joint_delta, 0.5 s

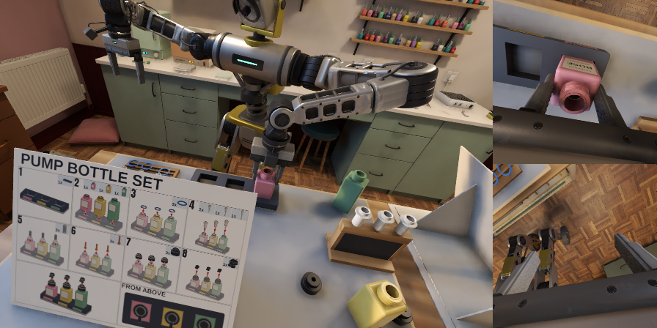R joints 5 99 15 124 -70 101 -143, 300 -360 249, 0 0 -100, 0 -100 0, 110. L joints 114 55 -125 126 -87 70 84, 352 215 100, 0 -1 -100, -30 95 -1, 55. Torso joints 385. Base. Camera 837 343 533, -73 -30 -62, -45 88 11

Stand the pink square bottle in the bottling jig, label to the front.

R499501500500500499500500 L488498496498488491503511 B500500500
